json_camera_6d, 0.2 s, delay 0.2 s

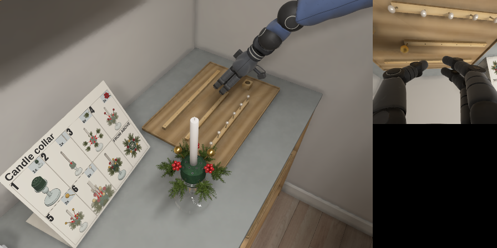R 143 -153 1194, -49 48 73, -51 52 -68, 32, tips 0 -28 177, 15 26 178, -15 26 178. Base. Camera 898, 0 -68 -73
{"arm": {"position": [0.143, -0.153, 1.194], "rotation": [0.708, 0.706, 0.019, -0.505, 0.525, -0.685], "gripper": 0.032, "thumb": [0.000, -0.028, 0.177], "index": [0.015, 0.026, 0.178], "middle": [-0.015, 0.026, 0.178]}, "base": [0.000, 0.000, 0.000]}

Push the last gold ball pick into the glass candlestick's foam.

{"arm": {"position": [0.195, -0.175, 1.261], "rotation": [0.667, 0.740, 0.089, -0.554, 0.572, -0.605], "gripper": 0.031, "thumb": [0.000, -0.027, 0.177], "index": [0.015, 0.027, 0.178], "middle": [-0.015, 0.027, 0.178]}, "base": [0.000, 0.000, 0.000]}
